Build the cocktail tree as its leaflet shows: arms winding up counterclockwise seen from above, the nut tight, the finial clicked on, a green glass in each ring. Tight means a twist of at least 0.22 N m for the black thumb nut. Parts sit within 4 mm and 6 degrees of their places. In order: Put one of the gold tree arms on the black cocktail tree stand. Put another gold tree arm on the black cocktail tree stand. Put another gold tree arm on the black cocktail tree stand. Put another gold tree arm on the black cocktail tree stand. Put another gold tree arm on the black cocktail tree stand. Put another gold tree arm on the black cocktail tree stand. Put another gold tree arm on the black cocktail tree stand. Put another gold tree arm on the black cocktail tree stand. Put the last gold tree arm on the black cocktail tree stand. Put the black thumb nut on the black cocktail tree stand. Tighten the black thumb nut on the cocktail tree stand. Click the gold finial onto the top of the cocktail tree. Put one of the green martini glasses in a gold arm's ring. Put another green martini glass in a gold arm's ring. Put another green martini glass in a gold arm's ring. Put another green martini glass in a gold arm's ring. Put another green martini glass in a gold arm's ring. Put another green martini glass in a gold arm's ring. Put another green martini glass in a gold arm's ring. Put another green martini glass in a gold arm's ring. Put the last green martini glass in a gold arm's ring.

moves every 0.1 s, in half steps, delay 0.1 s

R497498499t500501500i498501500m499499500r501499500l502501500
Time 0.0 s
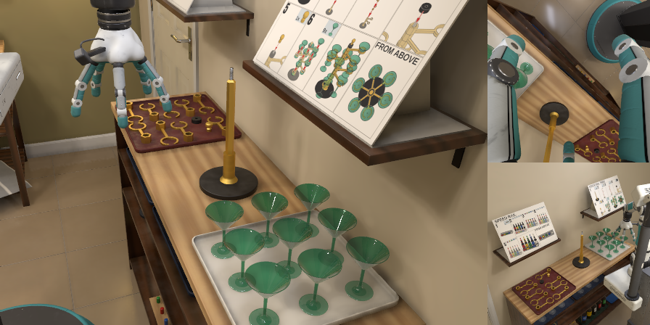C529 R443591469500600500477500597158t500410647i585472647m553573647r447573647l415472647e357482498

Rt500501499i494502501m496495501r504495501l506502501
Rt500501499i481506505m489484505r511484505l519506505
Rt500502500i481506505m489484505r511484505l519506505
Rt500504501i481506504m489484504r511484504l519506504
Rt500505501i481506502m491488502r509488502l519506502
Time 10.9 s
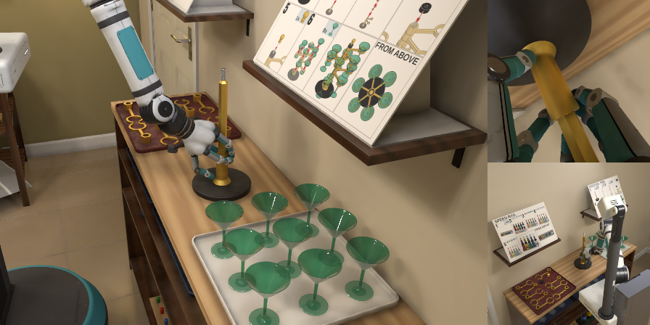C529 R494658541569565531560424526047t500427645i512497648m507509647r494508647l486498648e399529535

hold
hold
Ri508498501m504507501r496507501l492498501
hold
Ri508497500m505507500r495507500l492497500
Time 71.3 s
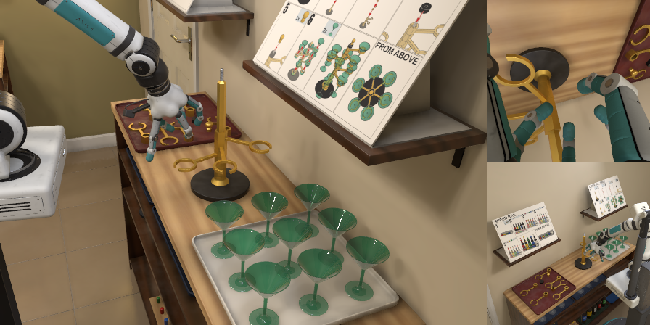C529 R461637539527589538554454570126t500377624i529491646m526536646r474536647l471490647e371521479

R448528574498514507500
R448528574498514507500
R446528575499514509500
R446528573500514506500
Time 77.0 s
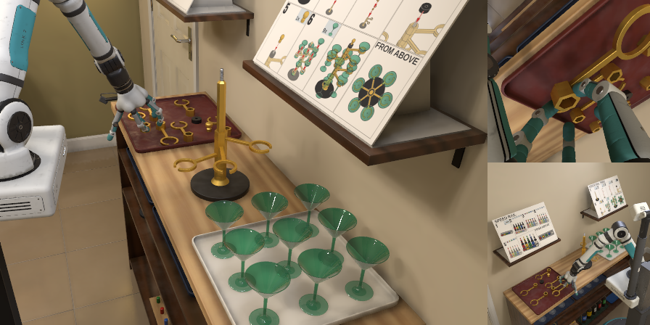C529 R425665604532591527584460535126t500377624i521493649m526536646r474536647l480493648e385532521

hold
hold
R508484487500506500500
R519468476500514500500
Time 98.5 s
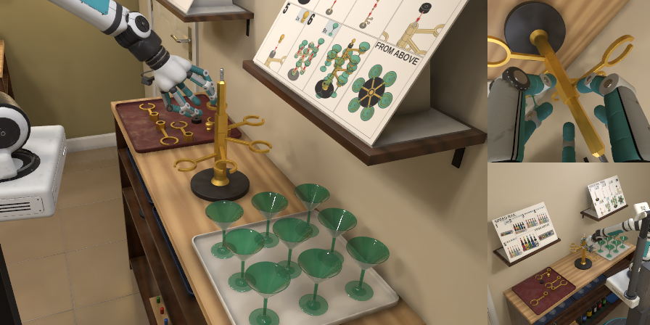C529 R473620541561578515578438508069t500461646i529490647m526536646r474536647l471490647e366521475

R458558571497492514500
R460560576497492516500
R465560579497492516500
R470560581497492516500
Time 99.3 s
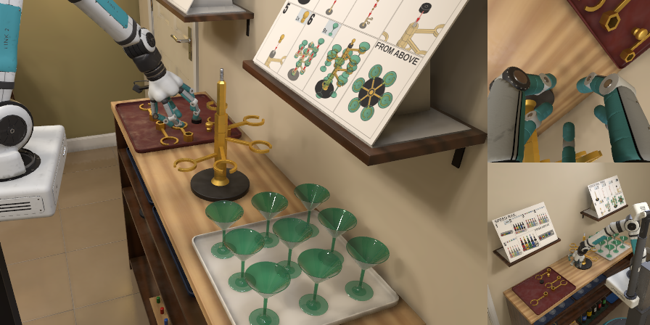C529 R459645576540590517588457519069t500461646i529490647m526536646r474536647l471490647e387525500

R546540585499492515500
R553536583501490515500
R558530583500490513500
R558528583500490511500
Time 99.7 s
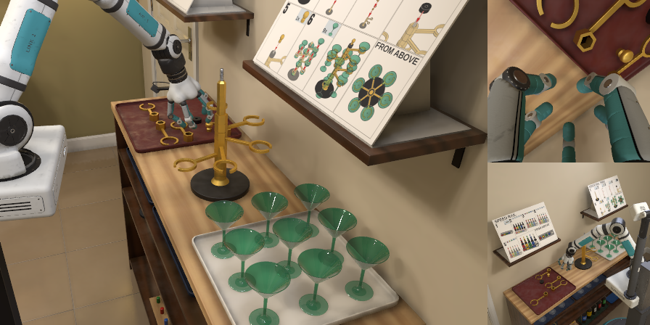C529 R468655595528595517592469525069t500461646i529490647m526536646r474536647l471490647e401535518

R555528582502488510500
R554526578502488510500
R554522567503490508500
R550520554501492504500
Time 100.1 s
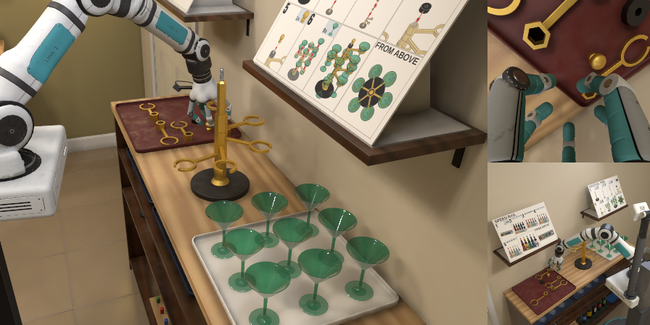C529 R480662614518597518592477533069t500461646i529490647m526536646r474536647l471490647e414552532

R540514534
R530508519502498499500
R517502506
hold
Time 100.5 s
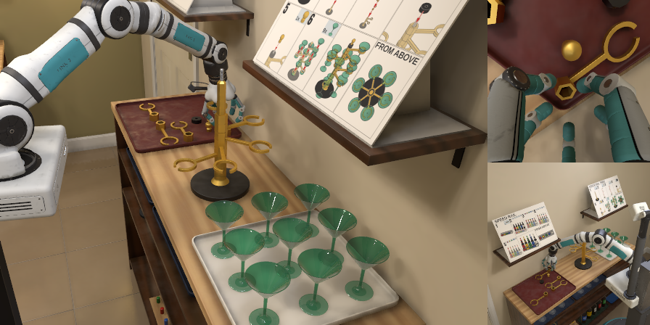C529 R490666623515597518591479537069t500461646i529490647m526536646r474536647l471490647e421564538

hold
hold
hold
R502512499
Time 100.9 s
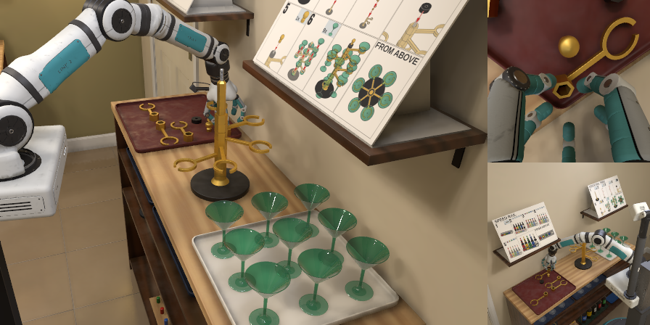C529 R491666623515597519591479537069t500461646i529490647m526536646r474536647l471490647e421565538

R503526501500502500500
R502530506
R500528506
R499520504
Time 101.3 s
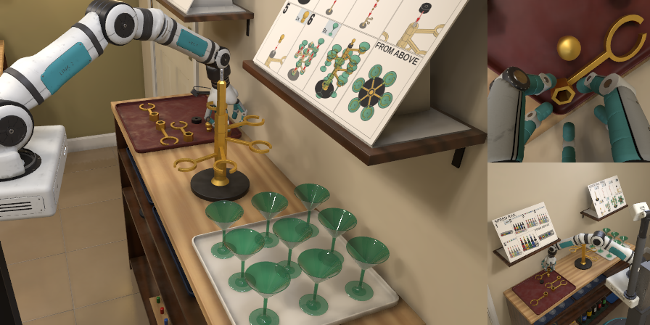C529 R491671624515597518591479536069t500461646i529490647m526536646r474536647l471490647e422569540

R499514503
R498506501
hold
hold
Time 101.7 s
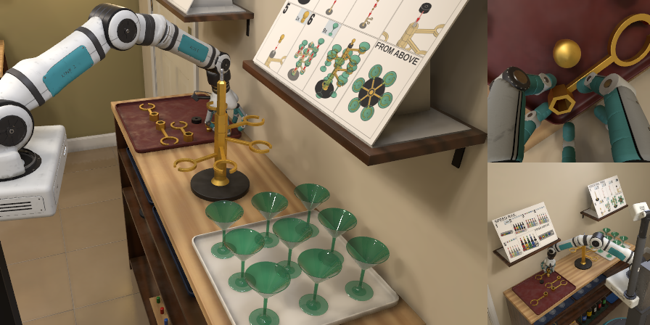C529 R492675625515597519591479536069t500461646i529490647m526536646r474536647l471490647e423571541

Ri491503500l509503500
Ri492503500l508503500
Ri491503500l509503500
Ri494502499l507502499
Ri494502499l508502498
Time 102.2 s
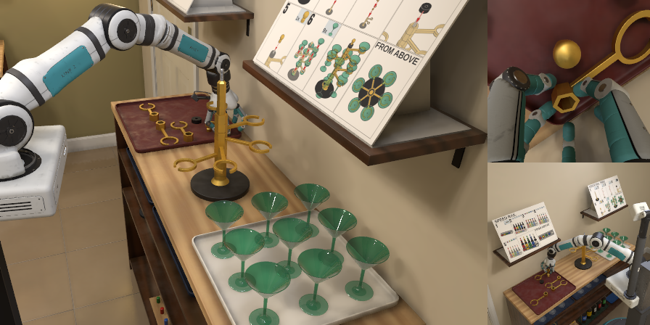C529 R491675625515597519591479536069t500461646i522493647m526536646r474536647l477493648e423571541

Ri490503497l512503496
Ri487503496l513503495
Ri485503494l514503494
Ri482502491l516502492
Ri483501492l518501491
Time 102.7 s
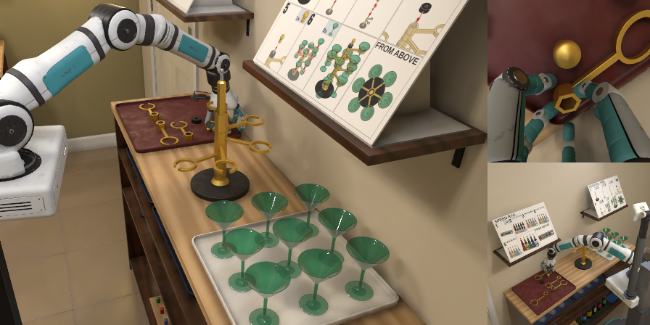C529 R491675625515597519591479536069t500461646i521495649m526536646r474536647l479495648e423571541

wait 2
R497484497
R494472496
R492464495
R489464493501500502500
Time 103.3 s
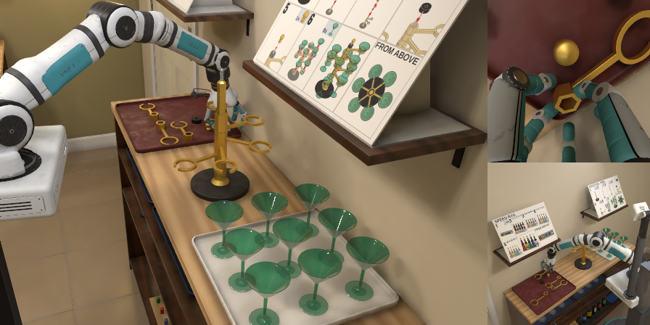C529 R491671625515597519591479536069t500461646i521495649m526536646r474536647l480495648e422570541

R490466495
R494470496
R496482495
hold
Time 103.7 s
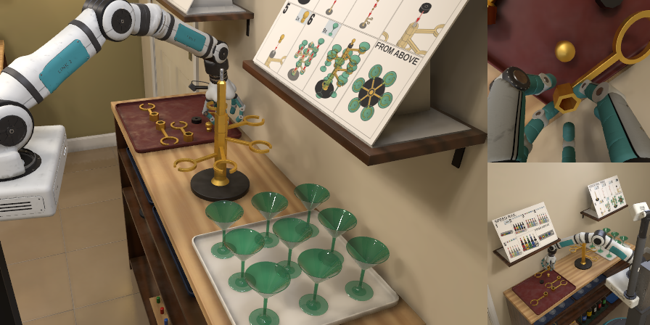C529 R489665624514597519591480536069t500461646i521495649m526536646r474536647l480495648e421565539

hold
hold
R494484483500496500500
R490470465502490499500
R486450443504482499500
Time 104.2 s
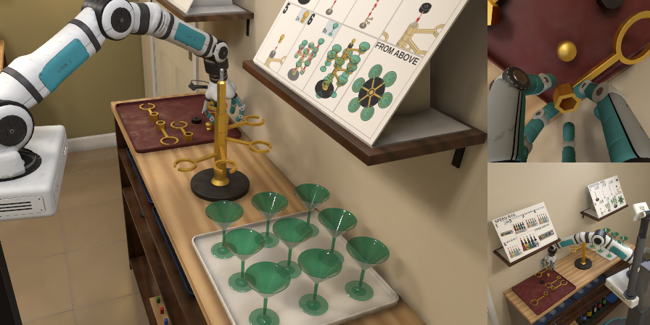C529 R489664623514597519591480537069t500461646i521495649m526536646r474536647l480495648e420563538

R483436430502476499500
R478426423500474500500
R475424426500474500500
R473418431498474501500
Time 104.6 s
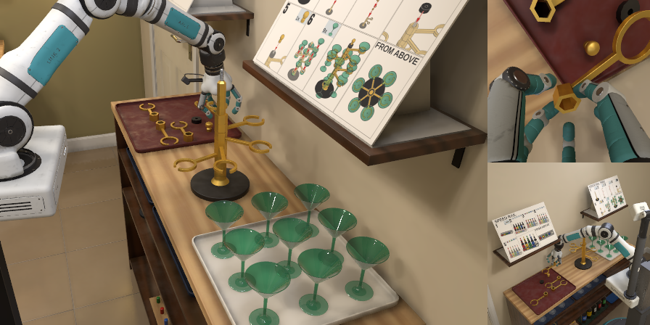C529 R485652609512597522583478551069t500461646i521495649m526536646r474536647l480495648e415548526

R470414434496476501500
R467416433496476501500
R465420428498476501500
R467428421498476501500
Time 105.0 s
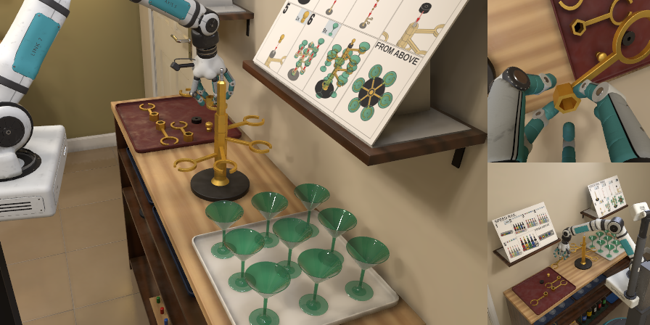C529 R479634595508597523572479566069t500461646i521495649m526536646r474536647l480495648e406535513

R471438415499476503500
R484458408499478503500
R496476408498480501500
R503488427496486501500
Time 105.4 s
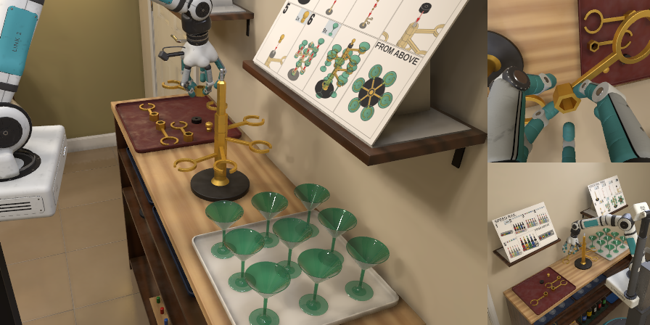C529 R473621577503597524559479578069t500461646i521495649m526536646r474536647l480495648e397527500

R505494449496492501500
R504498475498496501500
R498498490
hold
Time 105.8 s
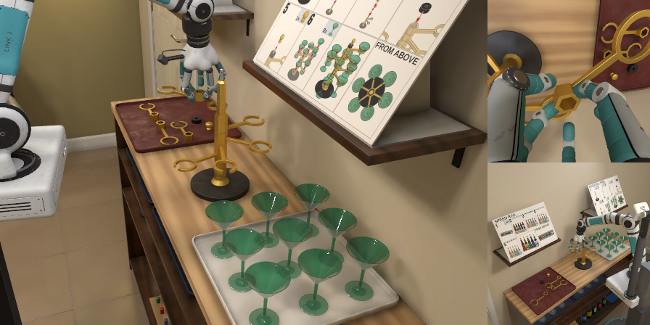C529 R474620565501597523553480582069t500461646i521495649m526536646r474536647l480495648e394525495

hold
hold
R499492498e501494502
R499480498e501482502
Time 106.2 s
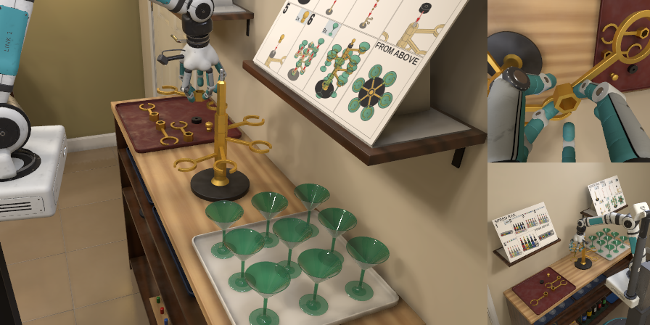C529 R473620565501597522553481582069t500461646i521495649m526536646r474536647l480495648e394525495

R499466498e500468500
R499454496e500460500
R499446496e497456499
R499448496e497458499
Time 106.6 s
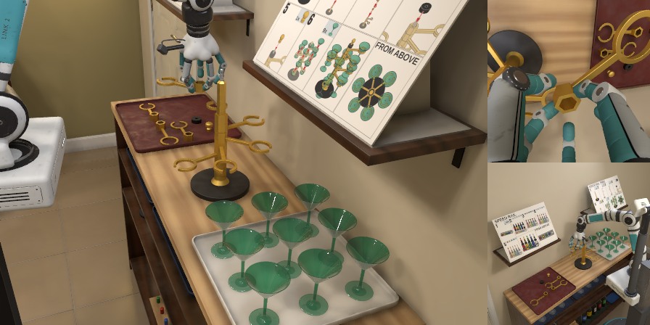C529 R474612565501597522553481582069t500461646i521495649m526536646r474536647l480495648e394519495

R499454498e500460500
R499458498e500460500
R497458499e500460500
R497458497e500460500
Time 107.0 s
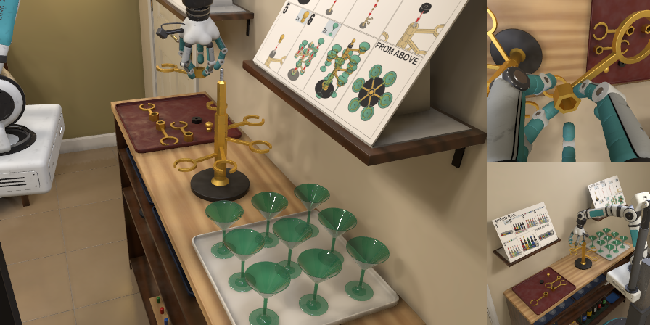C529 R474602565501597522553481582069t500461646i521495649m526536646r474536647l480495648e394510495

R499458496e500460500
R499458496e500460500
R499458496e500460500
R499458496e500460500
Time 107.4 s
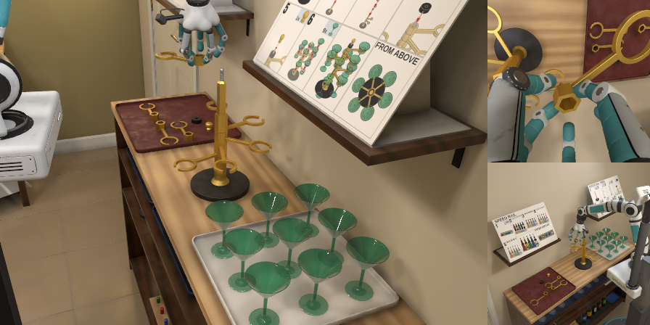C529 R474593565501597522553481582069t500461646i521495649m526536646r474536647l480495648e394501495

R499458496e500460500
R497458499e501460502
R497464499e501460502
R499476496e503466503
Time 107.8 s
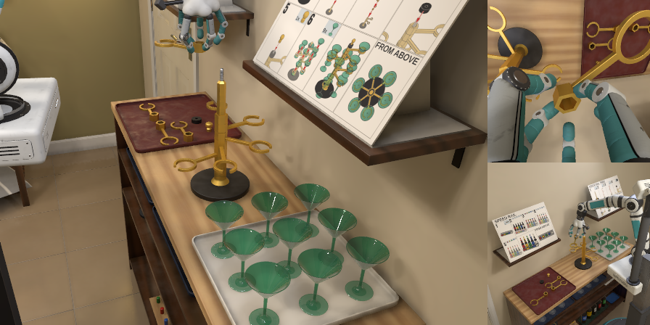C529 R474584565501597522553481582069t500461646i521495649m526536646r474536647l480495648e394492495

R499490496
hold
hold
hold
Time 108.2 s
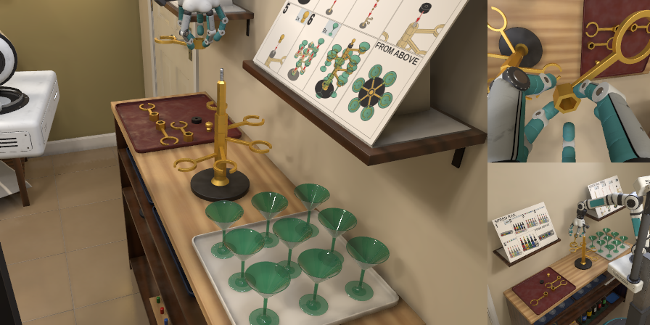C529 R474583565501597522553481582069t500461646i521495649m526536646r474536647l480495648e394488495

hold
R510496479502498499500
R522496460502494499500
R536494436502488499500
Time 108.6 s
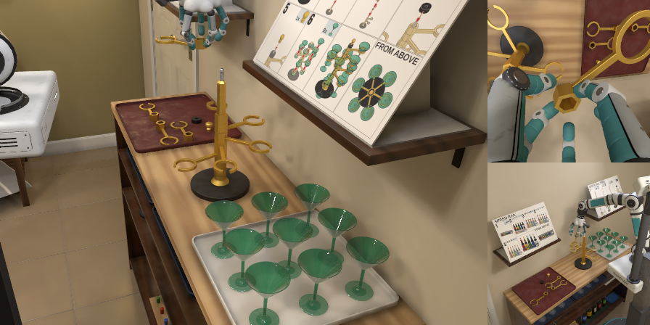C529 R475583563501597523552480583069t500461646i521495649m526536646r474536647l480495648e394488495

R549494418502484499500
R553494411502482499500
R548494416500484500500
R536500440497488499500
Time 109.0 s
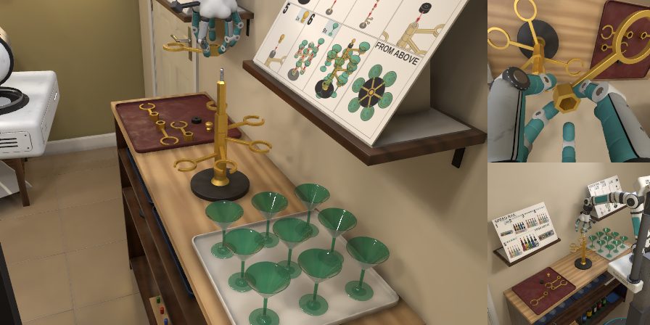C529 R486582546498597524542479588069t500461646i521495649m526536646r474536647l480495648e398488491

R519510465499492498500
R505508485
hold
hold
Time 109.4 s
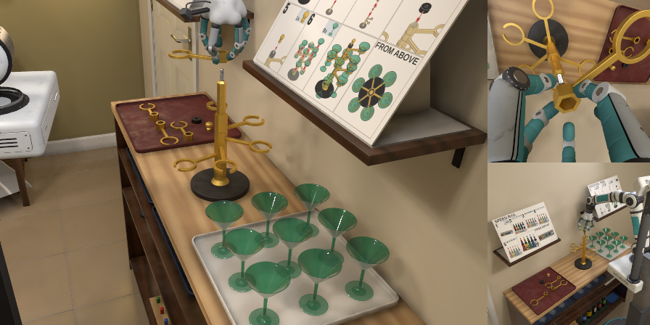C529 R490584539498597524537479590069t500461646i521495649m526536646r474536647l480495648e401489490

hold
hold
R499512496499504503500
R501528496499506503500
R501544496
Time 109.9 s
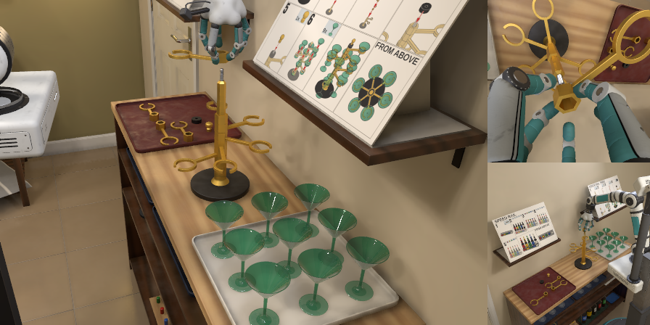C529 R490585539497597523539479590069t500461646i521495649m526536646r474536647l480495648e401489490

R499554496
R497548497
R497536497
R497532497
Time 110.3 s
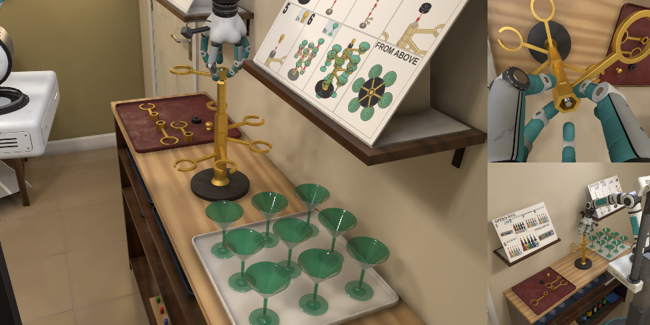C529 R490595539497597523540480589069t500461646i521495649m526536646r474536647l480495648e405491492

R499532496502500499500
R499536496511502496500
R495540493521504492500
R495536491524504489500
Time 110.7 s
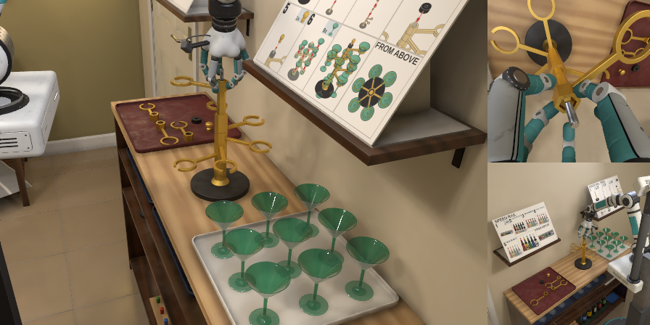C529 R490604539498596527540476589069t500461646i521494649m526536646r474536647l480495648e408492492

R497532491524502489500
R497530492523502492500
R495528493521504492500
R495526493520504491500
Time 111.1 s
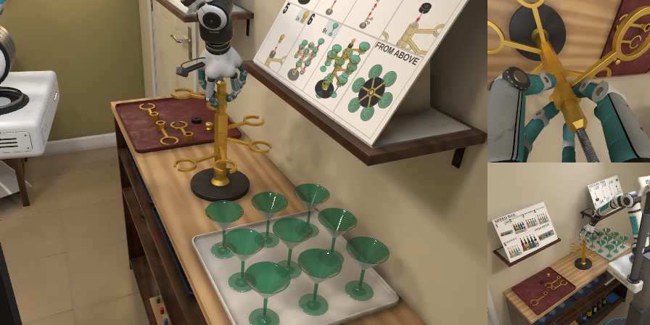C529 R490611539506590543539459582069t500461646i521494649m526536646r474536647l480495648e409492490

R498524494518502491500
R498524494511500496500
R499520496
R497512497502500499500
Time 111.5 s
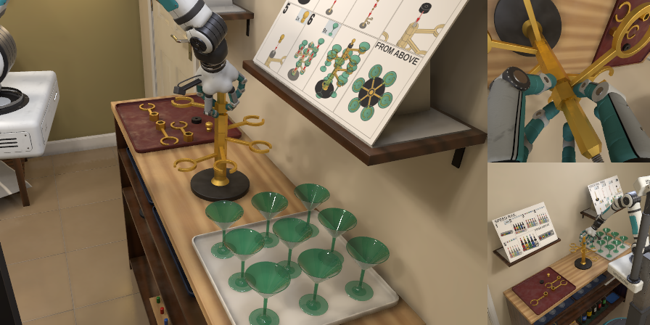C529 R490617538511584553538447576069t500461646i521494649m526536646r474536647l480495648e412493488

hold
hold
hold
Ri508498500l491497500
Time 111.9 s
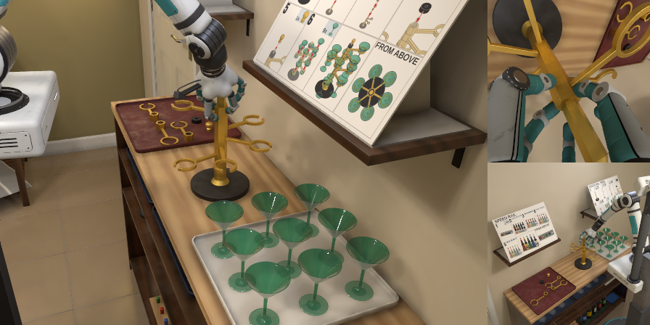C529 R489619538512584554538446575069t500461646i521494649m526536646r474536647l480496648e413494489

Rl492498499
Ri508498499l492497499
Ri506498500l492497500
Ri502498499l497498500
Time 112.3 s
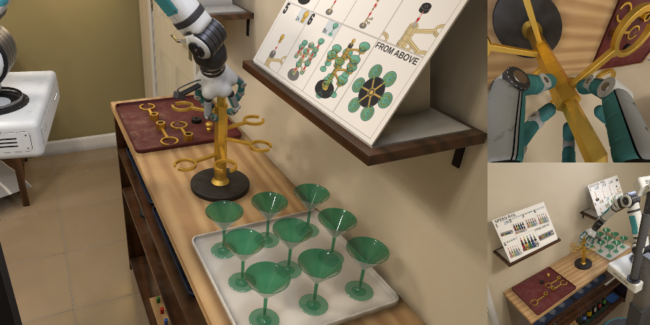C529 R489619538511584554538446575069t500461646i528492648m526536646r474536647l473493646e412494489

Ri500499499l499498500
Rl501499500
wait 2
R492490484
R485484465
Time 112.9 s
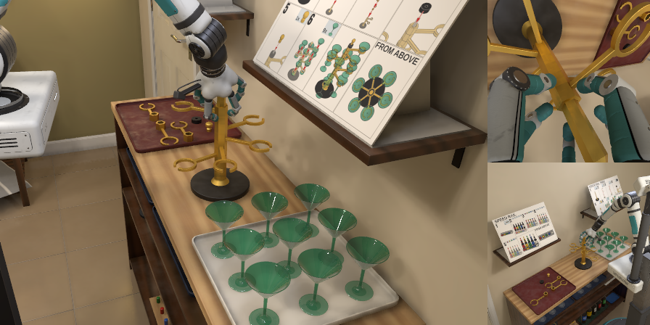C529 R489619538511584554538446575069t500461646i529491647m526536646r474536647l471491647e413494489

R475482443498502501500
R465486428
R456492414497504503500
R449498412493506505500
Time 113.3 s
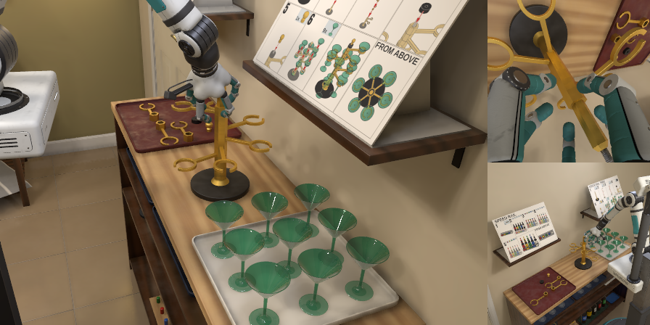C529 R484616527512584553539447575069t500461646i529491647m526536646r474536647l471491647e406490484

R436498434491506505500
R423494470490506508500
R430490530488506509500
R444486580491504510500
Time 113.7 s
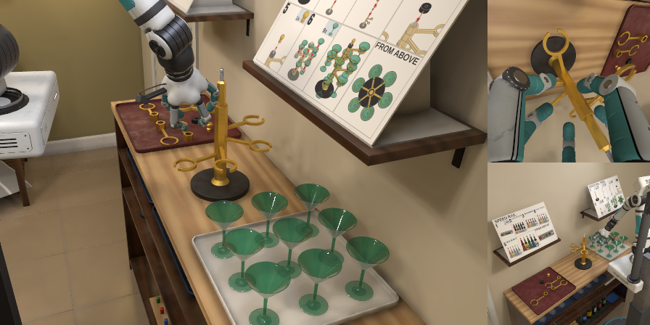C529 R471615514511587548545453576069t500461646i529491647m526536646r474536647l471491647e394486480

R451486601493504511500
R453486600495504510500
R451486601496506512500
R451488601498506511500
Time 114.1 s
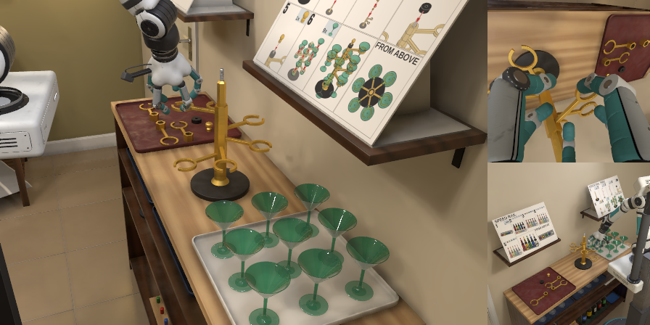C529 R461613531507590543550460577069t500461646i529491647m526536646r474536647l471491647e386485484

R456498601498506511500
R458512600496508512500
R462526601494510513500
R466534600494510513500
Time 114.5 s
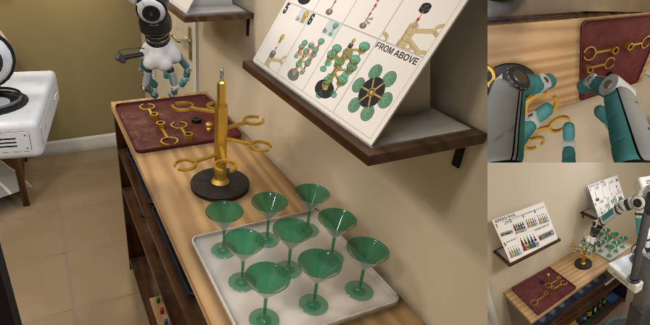C529 R449613556500592538558469575069t500461646i529491647m526536646r474536647l471491647e388485490

R470544598493508511500
R473550595493508509500
R475552594491510510500
R475552594491512510500
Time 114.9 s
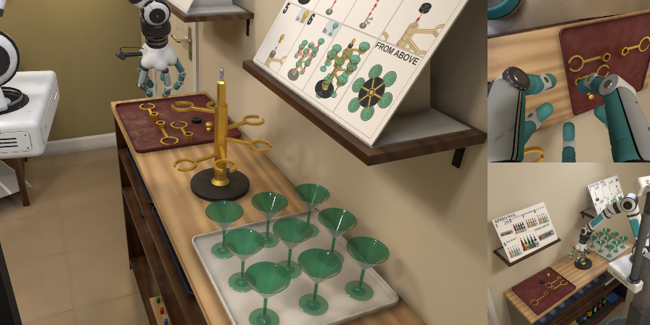C529 R443623578495595532565479573069t500461646i529491647m526536646r474536647l471491647e396491505

R475554594491512510500
R475554594489512510500
R475556594488514509500
R474556592489514506500
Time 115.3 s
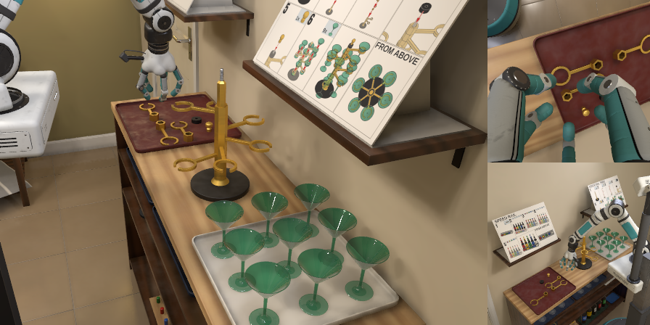C529 R438635599490597524573491568069t500461646i529491647m526536646r474536647l471491647e403502524

R469554590489516506500
R466554589489516506500
R464554588491518503500
R464554588490520502500
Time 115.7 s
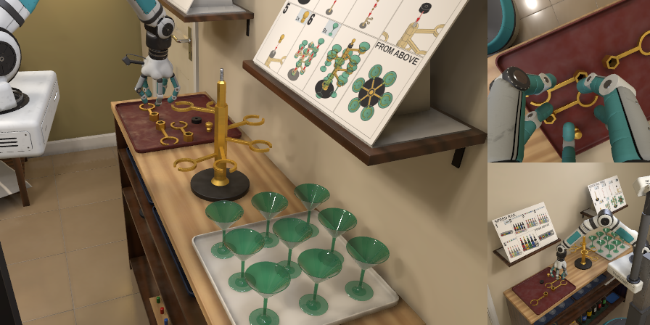C529 R431648619488598516581501559069t500461646i529491647m526536646r474536647l471491647e404518542

R462550584492520501500
R463550579492518501500
R474546573494516500500
R487542564496514499500
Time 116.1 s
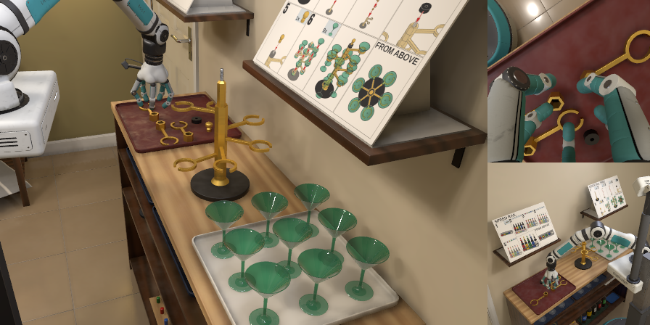C529 R424660638488599509589506546069t500461646i529491647m526536646r474536647l471491647e401537555

R505528543498510501500
R520514520
R517502506
hold
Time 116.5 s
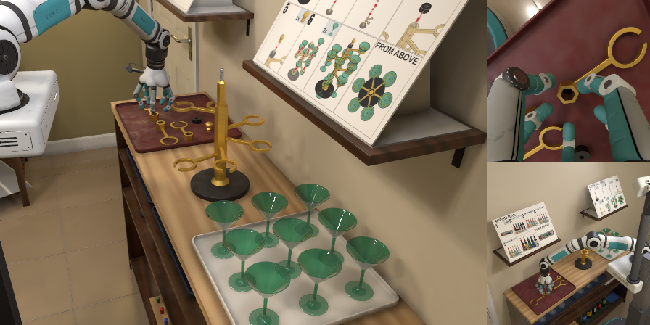C529 R425667649489599507592508539069t500461646i529491647m526536646r474536647l471491647e401553561

hold
hold
R499510498
R501520497502498499500
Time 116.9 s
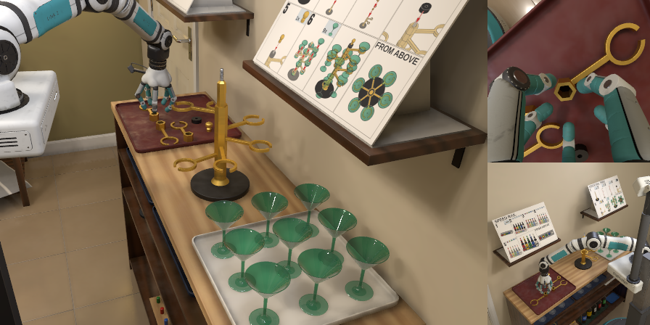C529 R425667649489599507592508539069t500461646i529491647m526536646r474536647l471491647e402554561

R501526497
R499524498
R497522497
R496518495
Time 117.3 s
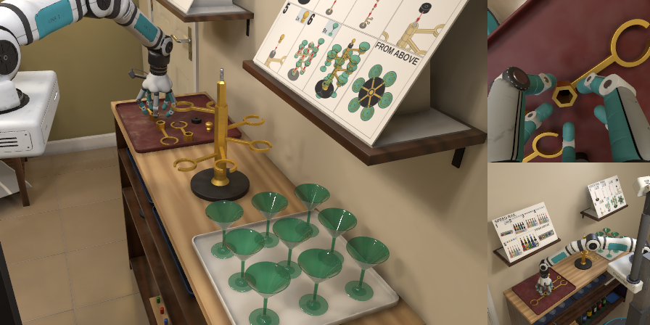C529 R426673649489599508591507540069t500461646i529491647m526536646r474536647l471491647e402558562

R499510496
hold
hold
hold
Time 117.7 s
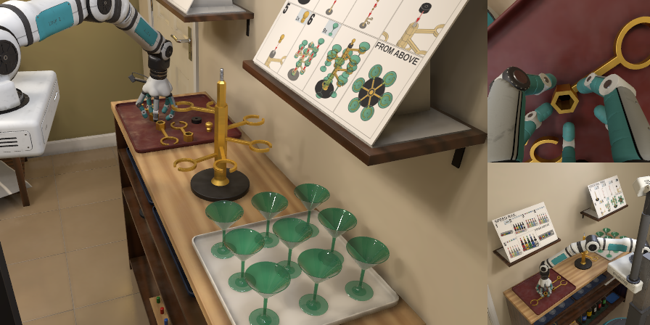C529 R426676649489599508591507540069t500461646i529491647m526536646r474536647l471491647e402560562

Ri491502500l508502501
hold
Ri491503499l508502500
Ri494502499l507502499
Ri493502498l509503498
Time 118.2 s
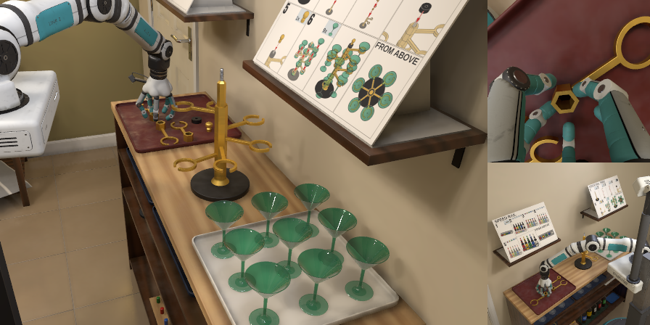C529 R426676649489599508591507540069t500461646i521493648m526536646r474536647l477493648e402560562

Ri490503497l512504497
Ri488503496l513503495
Ri486502495l516503493
Ri484501493l517501492
Ri482500491l517500492
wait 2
R497486497
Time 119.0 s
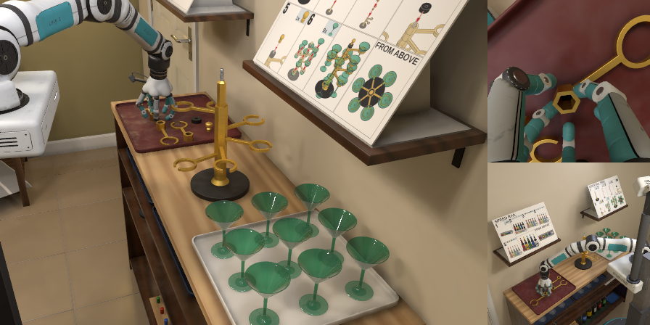C529 R426675649489599508591507540069t500461646i521494649m526536646r474536647l480495648e402560562

R497472497
R499464496
R499464496
R499466498
